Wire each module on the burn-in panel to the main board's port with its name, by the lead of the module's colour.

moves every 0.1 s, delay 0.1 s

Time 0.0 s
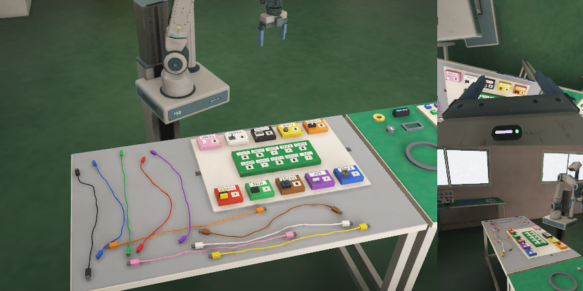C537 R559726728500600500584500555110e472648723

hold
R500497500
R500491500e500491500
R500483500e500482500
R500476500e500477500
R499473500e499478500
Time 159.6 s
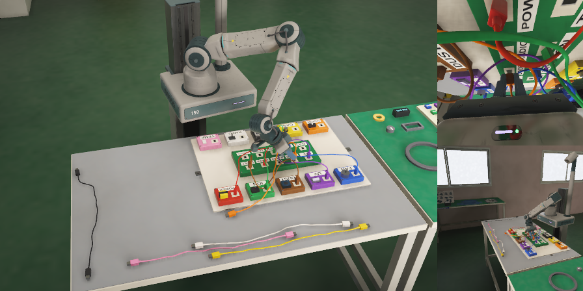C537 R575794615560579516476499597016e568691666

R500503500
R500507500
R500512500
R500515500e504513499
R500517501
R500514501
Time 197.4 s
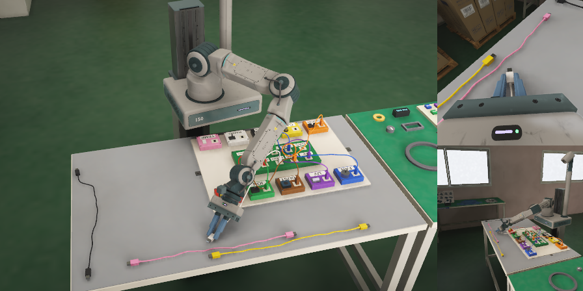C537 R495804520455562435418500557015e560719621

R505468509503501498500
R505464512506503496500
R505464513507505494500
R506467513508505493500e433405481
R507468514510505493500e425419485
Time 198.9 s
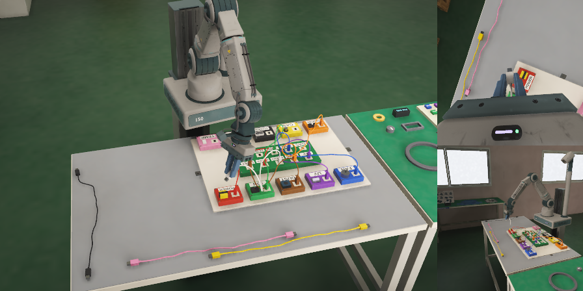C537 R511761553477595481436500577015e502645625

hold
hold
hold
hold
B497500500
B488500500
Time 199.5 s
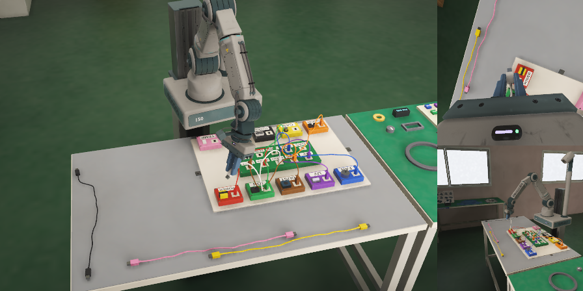C537 R511762553478596482436500577015e501645625

B472500500
B456500500
R499498503499500500500 B446500500
B442500500
B444500500
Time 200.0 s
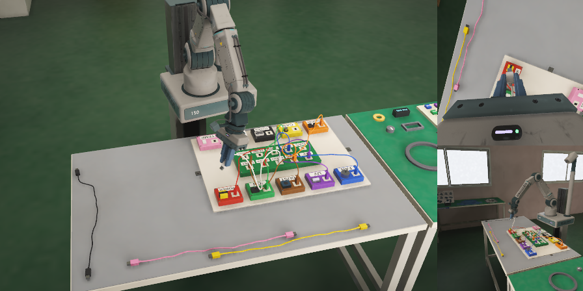C537 R504762571478596482437500577015e493645645

B451500500
B464500500
B480500500
hold
hold
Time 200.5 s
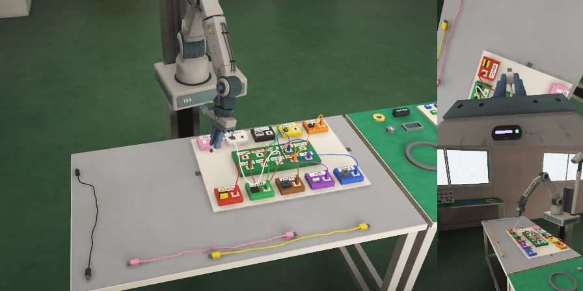C537 R497761589478596481436500577015e487645660

hold
hold
hold
hold
R504498508502501497500
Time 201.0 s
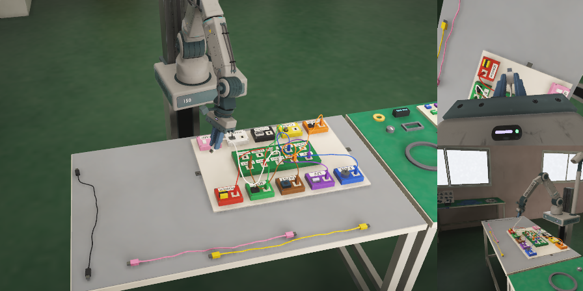C537 R497762588478596482436500577015e488645659

R508497519504503494500
R513496531507506491500
R517498539509507489500
R520499543510507487500
R520500544510507486500
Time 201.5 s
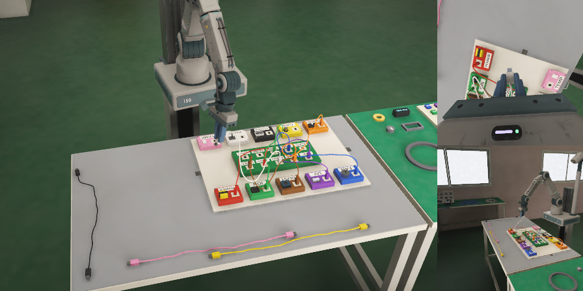C537 R503761601490599493443500582015e482640665

R519500544509508485500
R519501544509508485500
R520503544509508485500
R520505544508507485500
R519508543507507485500
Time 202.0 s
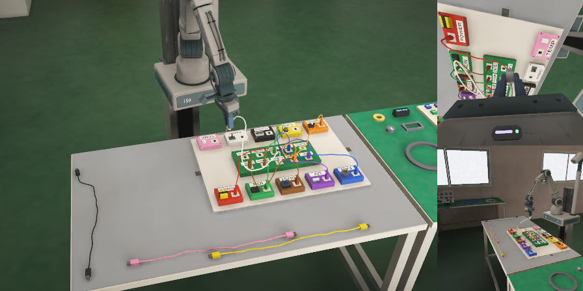C537 R513761624516598508455500589015e474636670

R518512542507508484500
R518518540507508484500
R517524538507507484500
R515530534506507484500
R512535528505508484500
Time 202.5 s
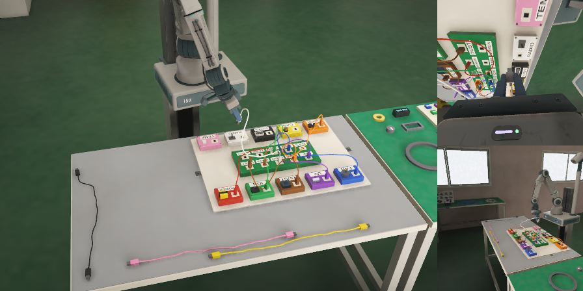C537 R523770645543589515467500595015e459643661

R508539519504507486500
R506539512503505489500
R504531507502503494500
R502522503
R501511501
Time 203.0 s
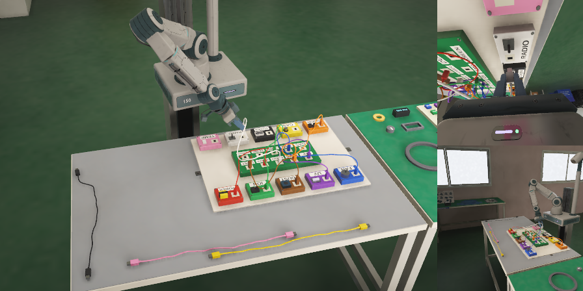C537 R526787653561578515477500597015e437673641

hold
R500500500
hold
R499501500
R498503501
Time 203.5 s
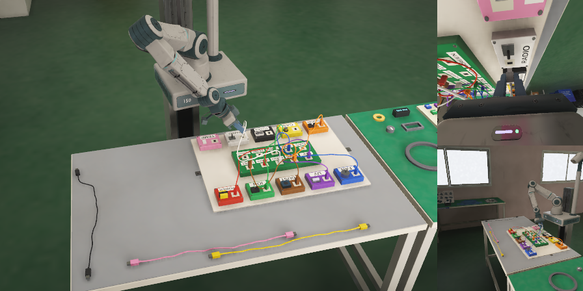C537 R526790653560579515477500597015e437674640

R496504502499500499500
R497505501
R499505500
R500505500
R500505500
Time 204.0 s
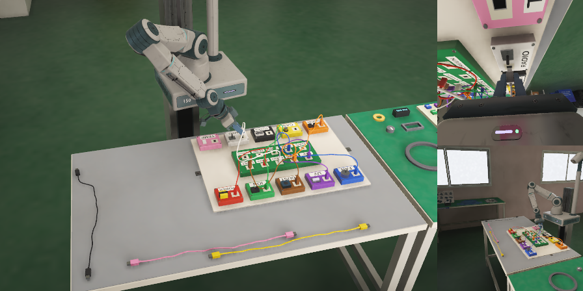C537 R525792653561578514477501597015e434677639

R499506500
R500506500
hold
hold
hold
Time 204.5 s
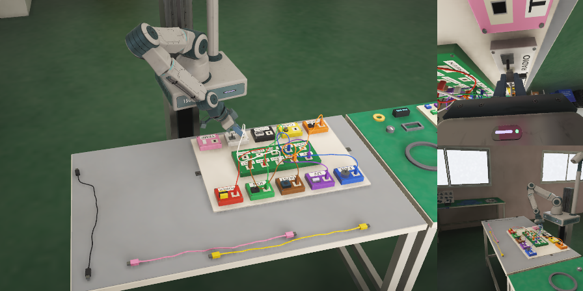C537 R525794653561578514477501597015e434680638

R500505500
R500508500
R500510500
R500510500
R500510501
R500511500
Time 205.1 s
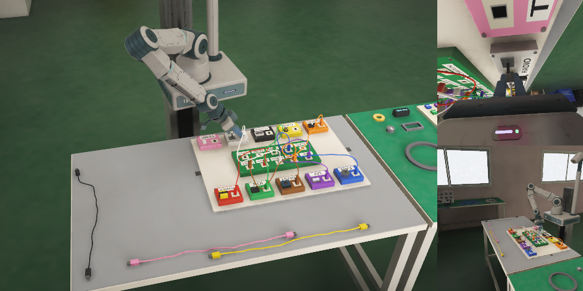C537 R525796653562577514477501597015e433683637

R500512500
hold
hold
R500506500
R500500501
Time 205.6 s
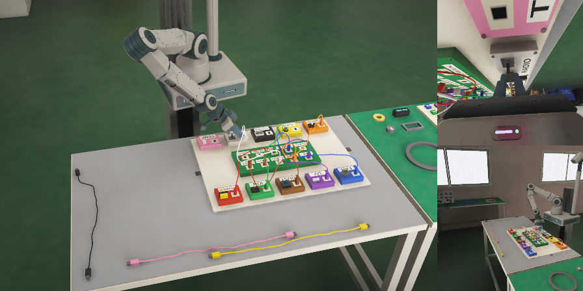C537 R525796653563577514477501597015e432683637

R500499501
hold
hold
R500499501501499500514
hold
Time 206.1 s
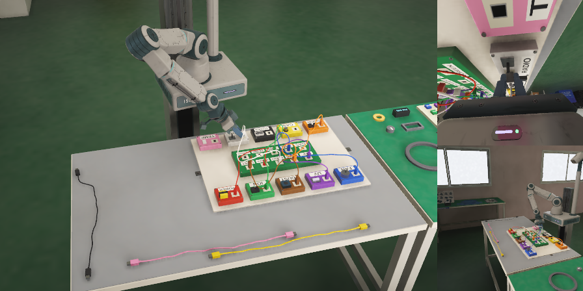C537 R525796653561578514477501597015e434682637

R500499500500500500500
hold
R496495499
R490487497
R482477491500500501500
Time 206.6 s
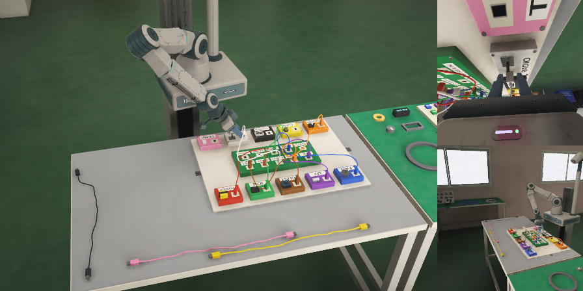C537 R525795653561578514477501597029e434680637

R474468484500500502500
R471466477499500506500
R473469471497500512500e546435538
R479475467496500516500e564443533
R485480466496500517500e563458527
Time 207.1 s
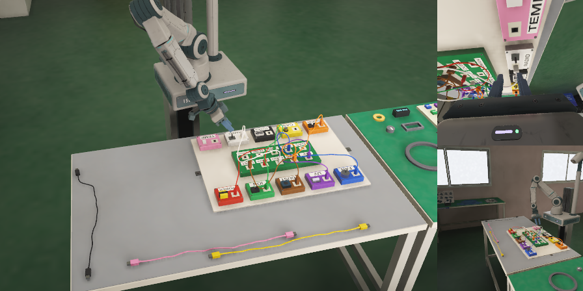C537 R512780644554583513477500597029e441654654

R487485467496500516500e553474520
R488488467496500515500
R492492475497500511500
R497497488
R499500497
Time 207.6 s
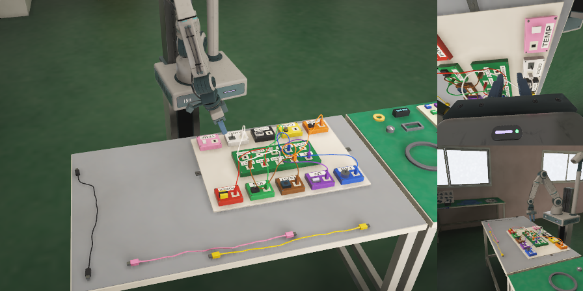C537 R506772627529595506476501597029e467640664

hold
hold
hold
hold
R500501501
hold
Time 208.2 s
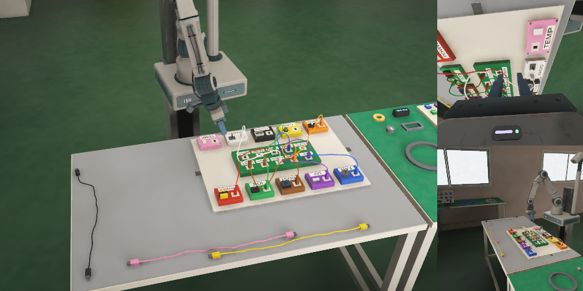C537 R505772627529595506476501597029e467640663

hold
hold
B504500500
B514500500
R500501499 B528500500
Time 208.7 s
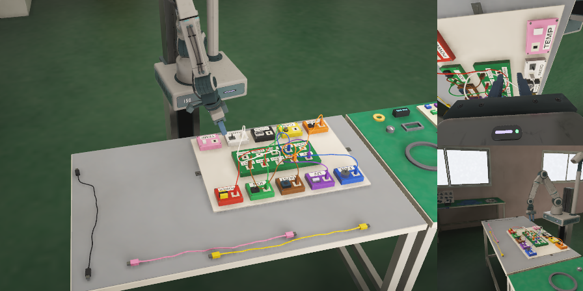C537 R506772626529595506476501597029e468641662

B542500500
B554500500
B561500500
B563500500
B561500500
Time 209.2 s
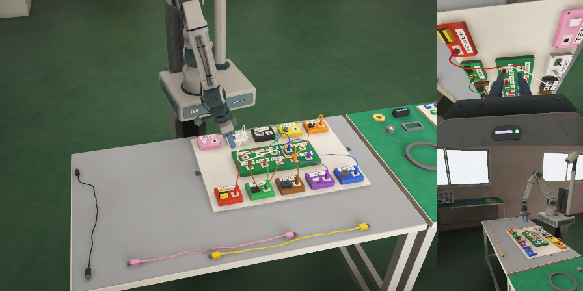C537 R516773600529595506476501597029e478641636

B556500500
B546500500
B533500500
B518500500
R499499502500500500500
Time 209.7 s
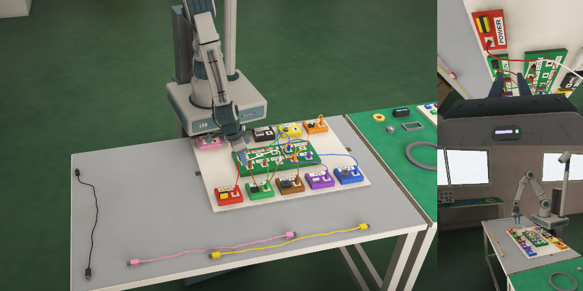C537 R524773580529595507476500597029e486641617

hold
hold
hold
hold
hold
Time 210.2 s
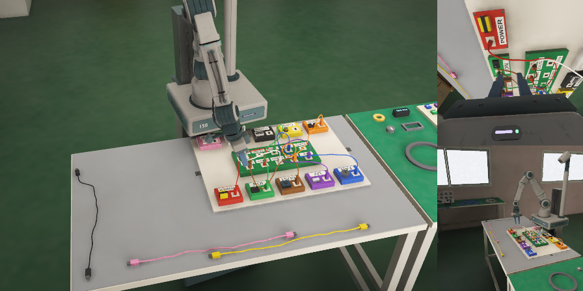C537 R524773581529595507476500597029e486641617

R498498491499500504500
R496496479498500509500
R495495466497500514500
R493496457496500518500
R493497452495500520500
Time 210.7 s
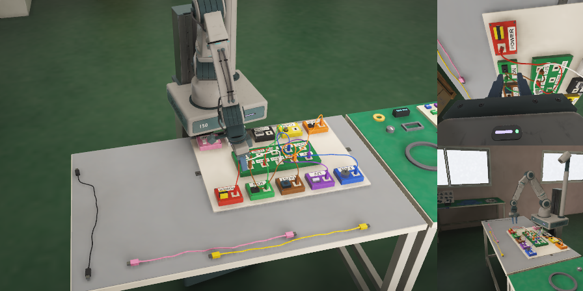C537 R522771568512599503476500597029e497641616

R494498451495500520500
R495498451495500520500
R495498451495500520500
R495499450494500521500
R494501451494500521500
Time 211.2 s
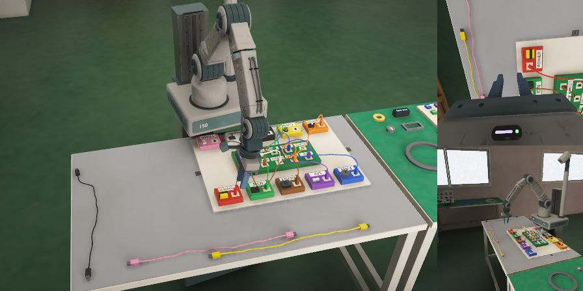C537 R519770543477597495476499597029e517652608

R494504451494500521500
R493507452495500520500
R492511453495500520500e534550478
R491515454495500520500
R490522458495500521500
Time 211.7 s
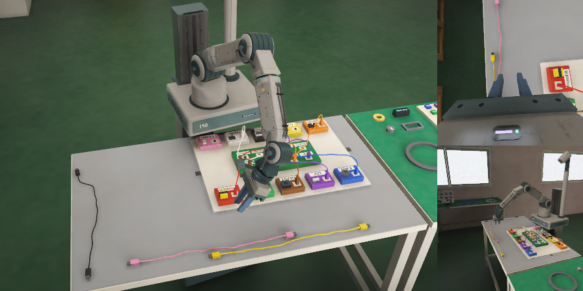C537 R516774519444582487476499597029e534675597

R489528462495500520500
R487534470495500518500
R487536478496500515500
R489532488497500509500
R492524494
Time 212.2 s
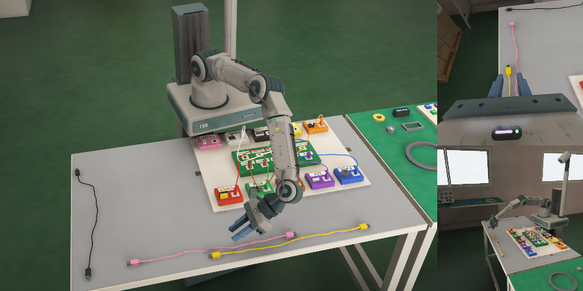C537 R510790505424562482477500597029e540706588

R495512498
R498505500500499500500
hold
hold
hold
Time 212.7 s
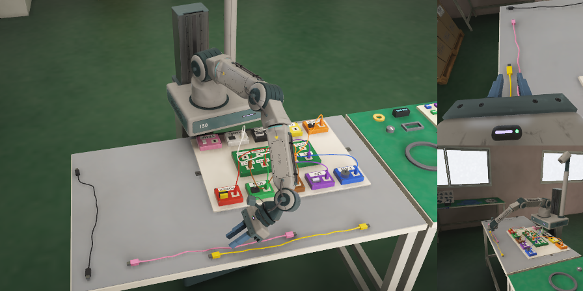C537 R509793504423561481476500597029e540708588

hold
hold
R499499500
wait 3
R493503498500500500496
R486507496
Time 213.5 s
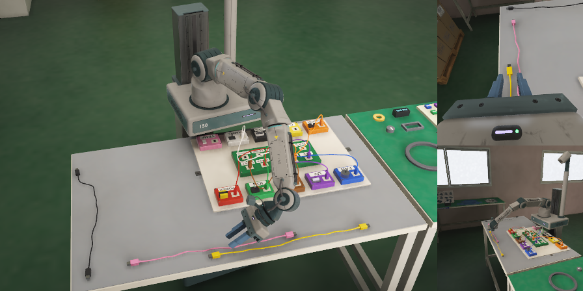C537 R508793504423562481476500597026e539708588

R481512494
R480515493
R482519494501500500500
R485521496
R492517498
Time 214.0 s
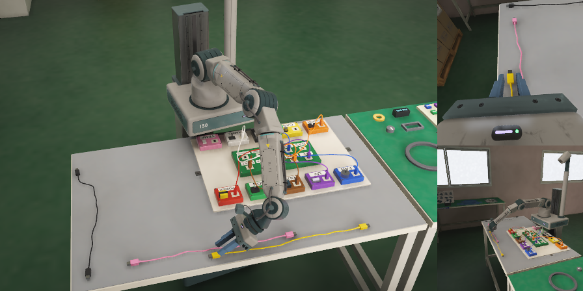C537 R499801501423562482476499597025e534715584

R497511499
hold
R500502500
hold
R500500500500500500475
hold
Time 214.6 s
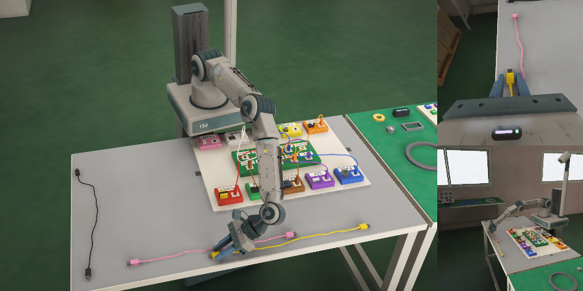C537 R498804501423562482476499597025e533718583

hold
hold
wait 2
R500489501
R501478501500501500500
R503466503500504498500
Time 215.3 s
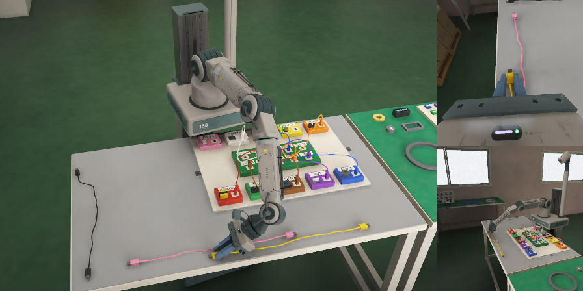C537 R498802501423562482476499597015e534714584

R503463505501509496500
R504463507501513494500
R505468508501515492500
R506472510501516492500
R508473512500516492500
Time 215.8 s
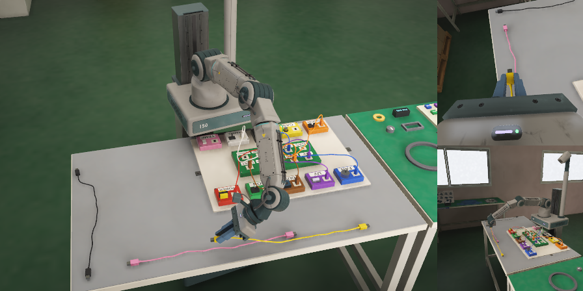C537 R500786504427568495492500600015e531704584

R510475514500516492500
R512477516499516492500
R513480518499516492500
R514482520499516492500
R514485521499516493500
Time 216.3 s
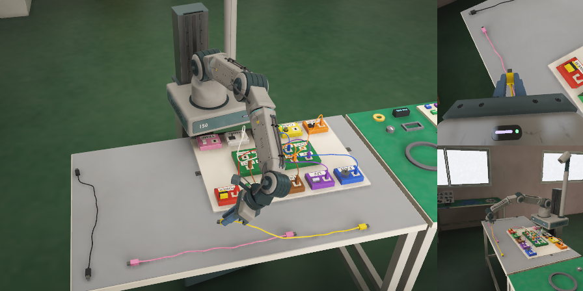C537 R506772512440579515523500597015e526693584

R513488519498515494500
R513492518498513494500
R512494516498511495500
R508496510
R503498504499502499500
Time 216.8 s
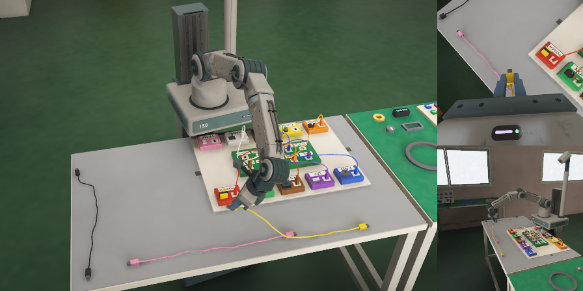C537 R512768521452584524544500590015e525685587

hold
hold
B499500500
B490500500
R500500500 B477500500
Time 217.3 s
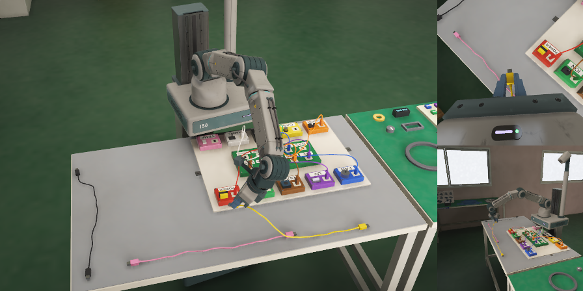C537 R513767522453585524546500589015e525684589

B466500500
B468500500
B481500500
hold
hold
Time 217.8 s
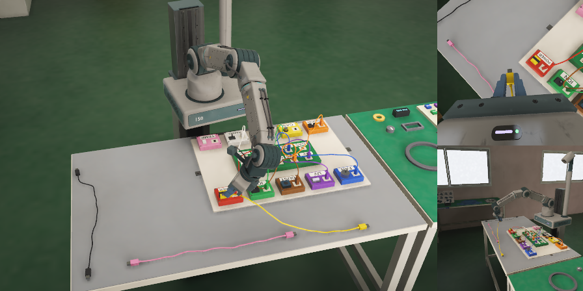C537 R508767534453585524546500589015e521683600

hold
hold
hold
hold
R504499505499503498500
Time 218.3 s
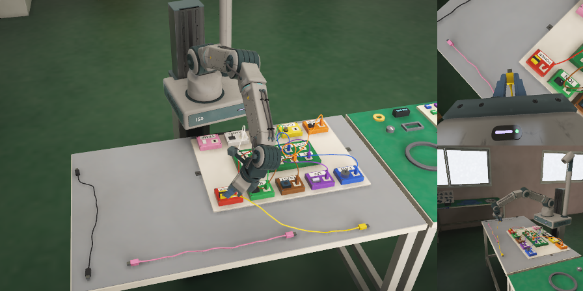C537 R508767533453585524546500589015e521684599

R509497512498508497500
R514496519497512495500
R518496524496516493500
R520497527495517493500
R520498528494518493500
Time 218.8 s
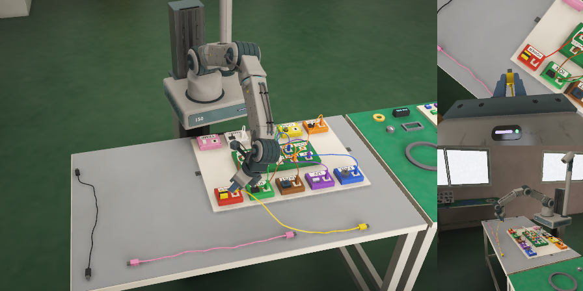C537 R515766541465590527562500579015e521674605

R521500527494518493500
R521500527494518494500
R520500527493517494500
R520500527493517495500
R521500527493517495500
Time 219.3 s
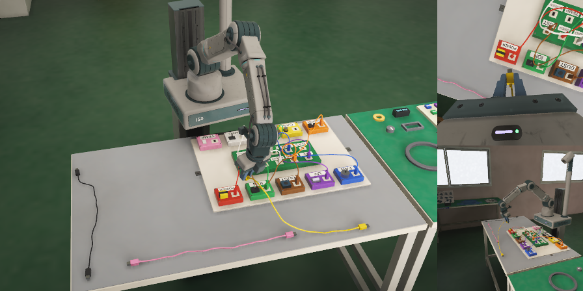C537 R525766556483596524583501556015e521660615

R521501527493517496500
R521500527492518496500
R520500527492518497500
R520500527492517497500
R521501527491517498500
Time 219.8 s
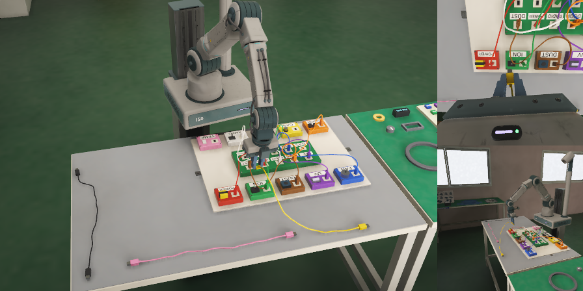C537 R536766569496599514596501527015e523650628

R521500527491517498500
R521500527491517499500
R521500526492517500500
R521500526492518500500
R521501526491518501500e518494534
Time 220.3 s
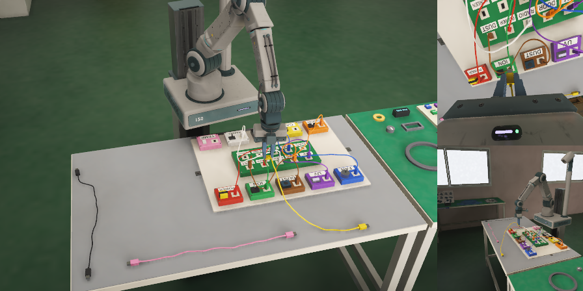C537 R547766583499600498600501496015e528643643

R521501527491517501500e521497536
R521501527492517502500
R521500526492517502500
R520500526492518503500
R520501527492518504500
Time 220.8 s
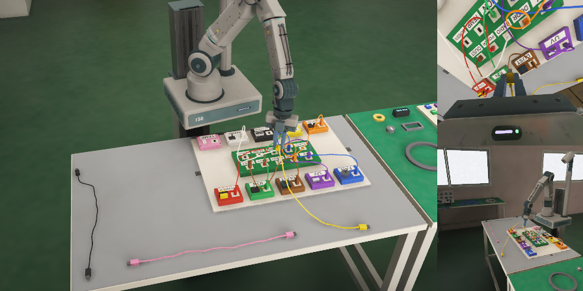C537 R558767597494598484594500466015e539643663

R521501527492517505500
R521501526492517505500
R521502526492518505500
R520503526493518505500
R520504526493517506500
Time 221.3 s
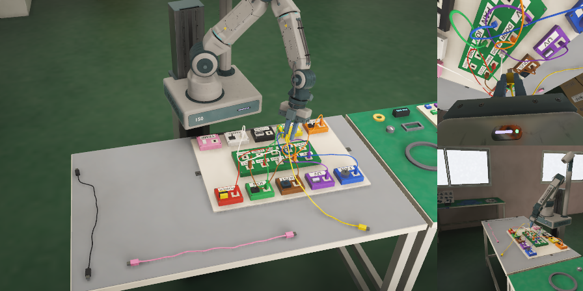C537 R569767610479594474579500438015e553653685

R520506525494517506500
R520508525494518506500
R520510525495518507500
R519512524495517507500
R518515523495517508500
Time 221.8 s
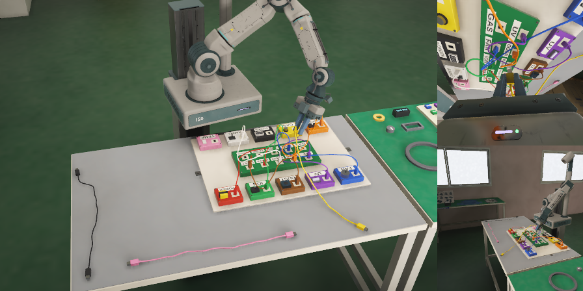C537 R579771624460588474556500417015e564669699

R516519520496518508500
R514523518497517508500
R511528514498516507500
R508530511498513506500
R505528507499508503500
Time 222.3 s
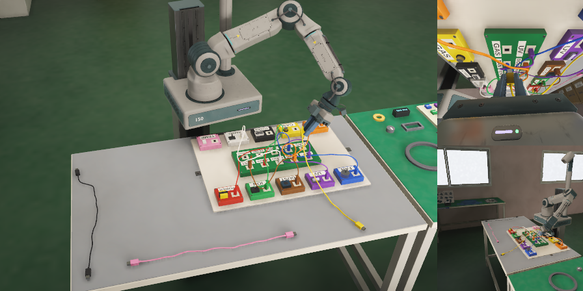C537 R586781632443580482531500405015e572685700

R502521503
R501511501
R500504500500500500500
hold
hold
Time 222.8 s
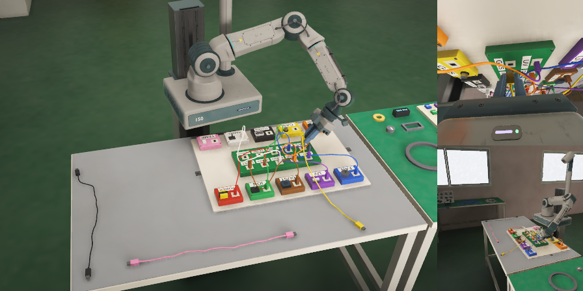C537 R587790634439578485524500403015e576694698

hold
hold
R501502499
R502505498500499499500
R502506498
R501505499
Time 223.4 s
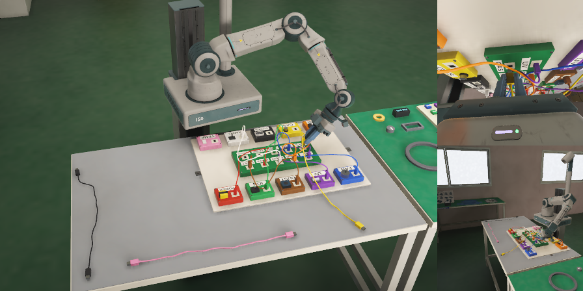C537 R588792634440579485525500403015e576695698

R500505499
R499505499e502508502
R499506500e502508502
R500506501e501504500
R500504500e501502498
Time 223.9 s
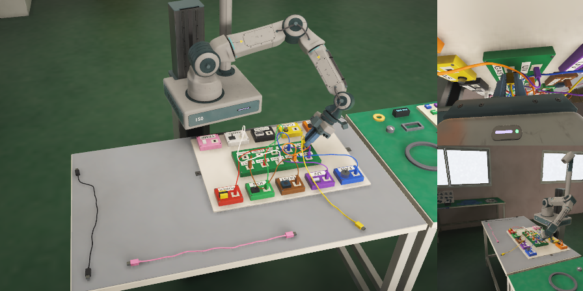C537 R588794634440578485525500403015e577697698

hold
hold
R500506500
R500511500
R500514500
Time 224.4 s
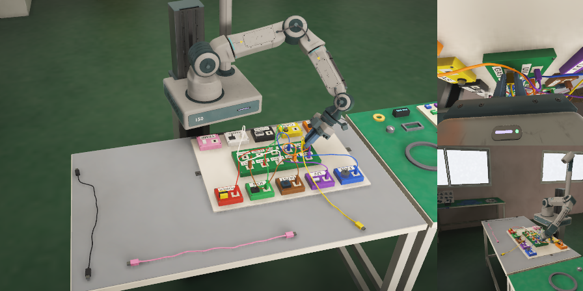C537 R588796634440578484525500403015e577699698

R500515500
hold
R500514500
hold
hold
R500506500
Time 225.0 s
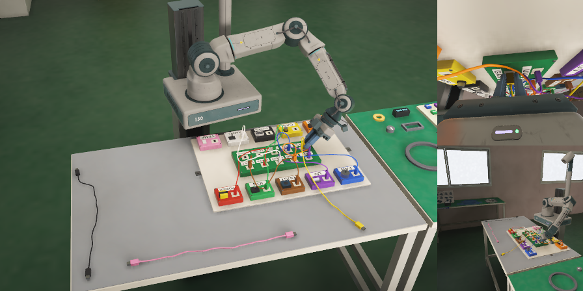C537 R588796634439577484524499403015e577700698

R500500500
R500498500
hold
hold
R500500500
